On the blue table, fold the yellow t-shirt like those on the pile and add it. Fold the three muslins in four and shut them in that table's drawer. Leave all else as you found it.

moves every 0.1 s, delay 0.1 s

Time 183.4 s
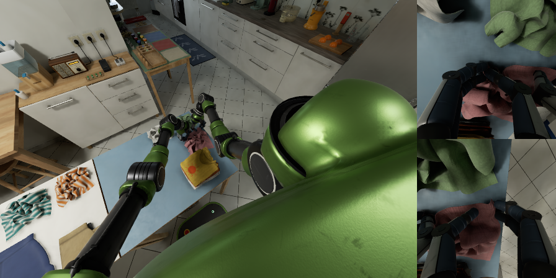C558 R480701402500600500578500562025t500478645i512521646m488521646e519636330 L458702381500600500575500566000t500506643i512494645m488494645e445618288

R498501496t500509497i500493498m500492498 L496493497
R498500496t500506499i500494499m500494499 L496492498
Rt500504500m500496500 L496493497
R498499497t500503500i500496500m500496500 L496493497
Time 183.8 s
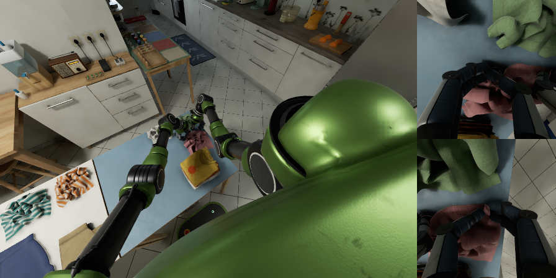C558 R479702401500600500578500562005t500490641i512512644m488511644e519636329 L457700381500600500575500566000t500506643i512494645m488494645e445620286

R498499497t500504499i500496499m500496499 L496493497
R498499497i500496499m500496499 L496493497
R498499497t500503499m500496499 L496493497
Rt500503499 L496493497
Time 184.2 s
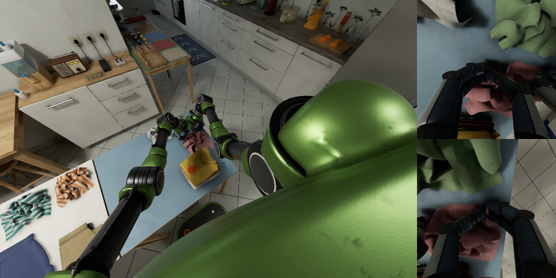C558 R479702400500600500578500562000t500492641i512509644m488509644e519637329 L456698381500600500575500566000t500506643i512494645m488494645e444621285

R498499497i500497499
Rt500504499m500496499
R498499497i500496499 L500498498
hold
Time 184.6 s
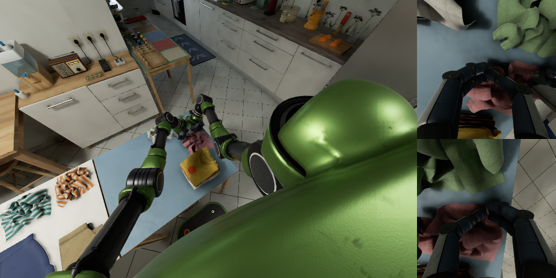C558 R478702400500600500578500562000t500492641i512509644m488509644e519637328 L455696380500600500575500566000t500506643i512494645m488494645e444622284

R498499498t500504499m500495499
R499499498i500496499
Rt500505499
Rt500505498i500495499m500494498
hold
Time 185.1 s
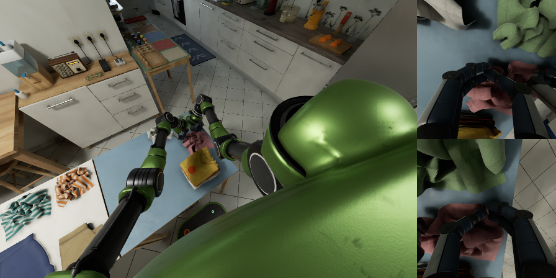C558 R478702400500600500578500562000t500493642i512508645m488509645e519637328 L455696380500600500575500566000t500506643i512494645m488494645e444622284

Rt500506498i500494498m500493498
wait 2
Ri500494498
Rt500507497
R500498498501500500500m500493497 L499497498501500501500
R501493497503501501500 L499494497503500502500
R501487496505502503500 L499489495505500503500
R502481495506503504500i500494498 L499483494506499503500
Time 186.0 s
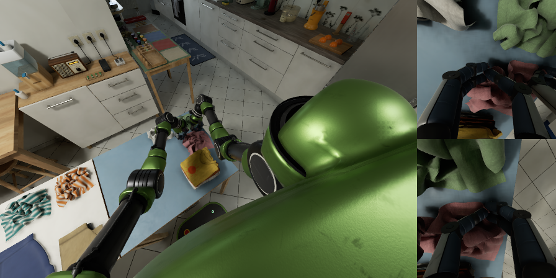C558 R478701399499600502578500562000t500495642i512507645m488505644e519638327 L455696380499600501575500566000t500506643i512494645m488494645e444623283

R503477493506503504500m500496499 L498479492506499504500
R503473493506502504500 L498477492506499504500
R503471493506502504500t500505498 L497475492506499504500
R503469493506502504500 L496474492506500504500
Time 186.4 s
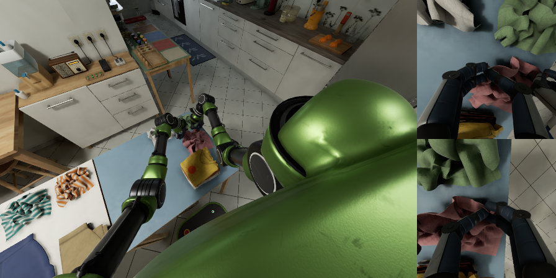C558 R479693398495599509580499560000t500495642i512507645m488504644e522642322 L454689379495600508574498567000t500506643i512494645m488494645e445630276

R503468493506502504500 L496473491506500504500
R503468492506502504500t500506498 L495473490506500504500
R502468491506502504500m500496499 L495472489507499504500
R501468490506502504500 L493471487507499504500
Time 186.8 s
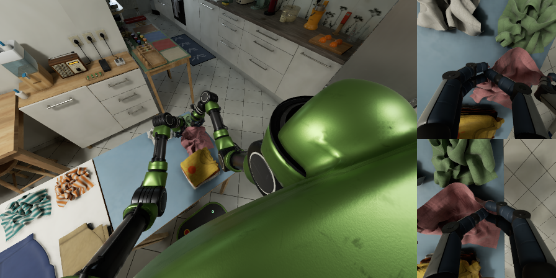C558 R480683396490598516582499558000t500495642i512507645m488504644e524645316 L453680376490598515574497567000t500506643i512494645m488494645e445635270

R499467488506502504500i500493497 L491470485507500504500
R497466485506501505500t500506497m500495498 L488468483507500504500
R494464482507501505500i500492497 L486467480506500504500
R491462479507501505500 L483466478506500504500
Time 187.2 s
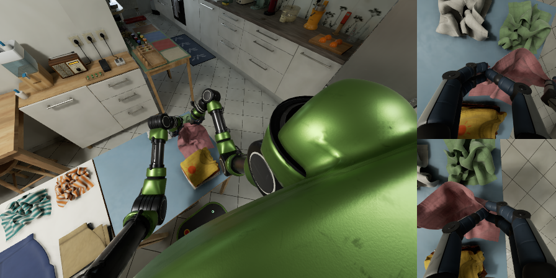C558 R479672393486596523583499556000t500495642i512507645m488503644e525647312 L449670372486596523574495567000t500506643i512494645m488494645e445639264

R488461477507501505500 L481465476506500505500
R486462476506501504500 L479466474507500505500
R484464476506501504500t500507497 L477466474507500505500
R482466475506501505500 L476468473507500504500
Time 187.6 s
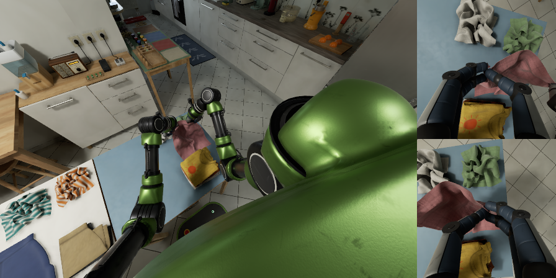C558 R475660386481593530584499555000t500495642i512506645m488503644e526649307 L443659365481593530575494566000t500506643i512494645m488494645e444643258

R481469476507501505500 L475471474507500504500
R480472477507501505500 L474474475507500504500
R479476478506501504500 L473478475505500504500
R477480479 L472480476504499503500
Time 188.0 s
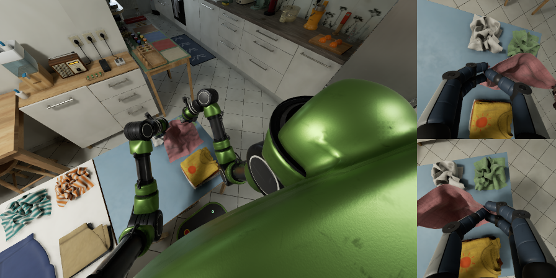C558 R469650379477590538584499554000t500495643i512507645m488503644e525650303 L435650357477589538575491566000t500506643i512494645m488494645e442646252

R475482479502500502500 L470483476
R472484478 L467484475
R469485476 L465486474500500501500
R466485475501500501500 L462486472
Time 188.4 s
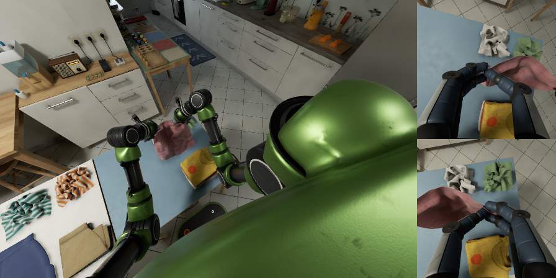C558 R463645369475588540584500554000t500495643i512507645m488503644e525651299 L427645346475588540575491566000t500506643i512494645m488494645e442649244

R464486473 L461486471
R463487472500501501500 L459486470
R462488471500501501500 L458487470501500501500
R461488471 L458488470
